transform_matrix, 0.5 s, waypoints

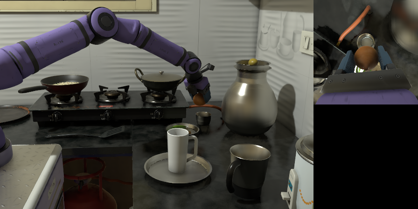R 753 -817 138, 35 -34 -87, -71 -70 -1, 60. Camera -677 -515 541, 95 -7 -29, -7 -100 0
matrix: 0.612 -0.710 0.349 0.753 -0.622 -0.704 -0.343 -0.817 0.489 -0.007 -0.872 0.138; gripper: 0.060

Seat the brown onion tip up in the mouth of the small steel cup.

matrix: 0.605 -0.715 0.350 0.764 -0.624 -0.699 -0.351 -0.827 0.496 -0.006 -0.868 0.125; gripper: 0.045
